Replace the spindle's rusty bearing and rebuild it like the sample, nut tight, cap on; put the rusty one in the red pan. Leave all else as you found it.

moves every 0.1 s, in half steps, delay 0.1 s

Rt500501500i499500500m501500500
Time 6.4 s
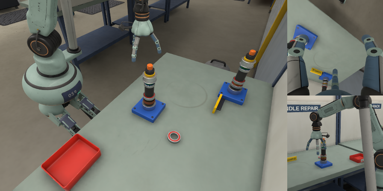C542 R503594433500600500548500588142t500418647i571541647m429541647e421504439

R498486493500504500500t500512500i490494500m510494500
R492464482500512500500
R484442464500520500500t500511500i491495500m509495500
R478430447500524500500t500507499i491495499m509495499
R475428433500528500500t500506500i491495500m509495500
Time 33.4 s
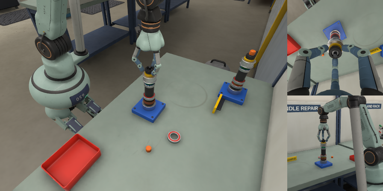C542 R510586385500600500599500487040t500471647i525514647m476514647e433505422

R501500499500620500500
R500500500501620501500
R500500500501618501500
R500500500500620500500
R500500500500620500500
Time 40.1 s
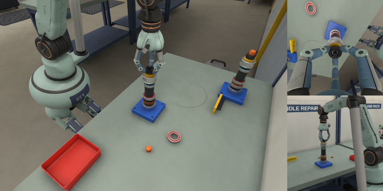C542 R510586385500600500430500571031t500476646i521511647m481512647e434505422

R500500500500606500500t500496500i503503500m496501500
R500500500500616500500
R500500500500618500500t500499500
R500500500501618501500m498501500
R500500500501620501500t500499500
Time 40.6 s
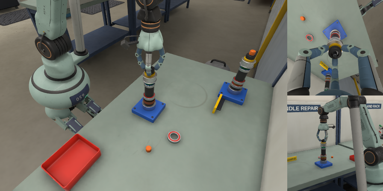C542 R510586385501600500524500597039t500472646i524514647m476513647e433505422

R500500500499620501500
R500500500499618501500
R500500500500618500500
R500500500500620500500
R500500500500620500500
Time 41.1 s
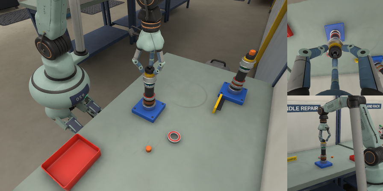C542 R510586385500600500598500521041t500471646i524514647m475514647e434505422

R500500500500620500500
R500500500500620500500
R500500500500618500500
R500500500500618500500
R500500500500620500500
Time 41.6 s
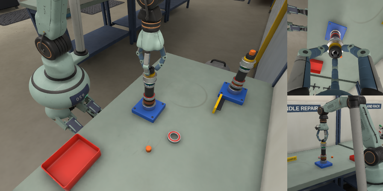C542 R510586385500600500561500421041t500471646i524514647m475514647e434505422

R500500500500620500500
R500500500500620500500
R500500500500620500500
R500500500500620500500
R500500500500620500500
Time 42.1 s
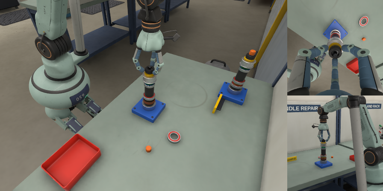C542 R510586385500600500454500411041t500471646i524514647m475514647e434505422

R500500500500618500500
R500500500500618500500
R500500500500618500500
R500500500500610500500
R500500500499570501500
